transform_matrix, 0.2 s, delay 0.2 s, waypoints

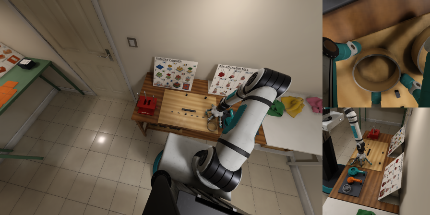R 538 -124 28, 0 1 -100, -40 92 1, 82, tips 0 -49 147, 111 -36 131, 29 39 147, -29 40 147, -110 -36 132. Base. Camera 5 206 963, 45 15 -88, 31 -95 0
matrix: -0.916 -0.401 0.000 0.538 -0.401 0.916 0.006 -0.124 -0.003 0.005 -1.000 0.028; gripper: 0.082; thumb: 0.000 -0.049 0.147; index: 0.111 -0.036 0.131; middle: 0.029 0.039 0.147; ring: -0.029 0.040 0.147; little: -0.110 -0.036 0.132
base: 0.000 0.000 0.000

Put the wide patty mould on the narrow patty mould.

matrix: -0.919 -0.395 -0.001 0.538 -0.395 0.919 0.001 -0.125 0.001 0.001 -1.000 0.028; gripper: 0.053; thumb: 0.000 -0.037 0.138; index: 0.113 -0.037 0.129; middle: 0.022 0.031 0.140; ring: -0.023 0.031 0.140; little: -0.113 -0.037 0.129
